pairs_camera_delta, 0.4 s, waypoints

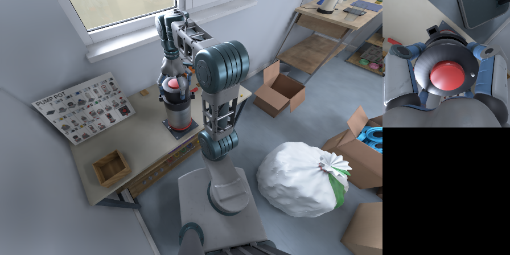R -76 -201 676, 0 54 84, -88 40 -26, 124, tips 0 -71 158, 72 0 158, 0 72 158, -71 0 158. Base. Camera 788, 0 -54 -84

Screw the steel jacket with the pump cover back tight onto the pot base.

position x=+1 y=+0 z=-1 rotation rx=+0.0 ry=+25.3 rz=+40.2 grip=-15 thumb thumb_x=+0 thumb_y=+24 thumb_z=+0 index index_x=-35 index_y=+4 index_z=-2 middle middle_x=-2 middle_y=-38 middle_z=-3 ring ring_x=+37 ring_y=+4 ring_z=-3 | base forward=+0 left=+0 turn_left=+0.0
